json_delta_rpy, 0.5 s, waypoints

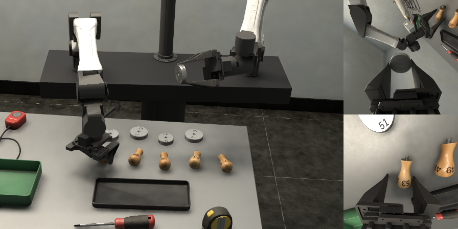R 516 -204 14, 8 -1 -100, 52 86 4, 64. L 422 23 248, 34 -94 1, 51 17 -84, 52. Camera 1859 -113 1035, -84 7 -54, 4 100 5

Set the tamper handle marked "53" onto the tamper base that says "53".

{"right": {"position": {"x": 4.0, "y": 3.8, "z": 0.0}, "rotation": {"roll": -0.1, "pitch": 0.1, "yaw": 0.0}}, "left": {"grip": 0.64}}
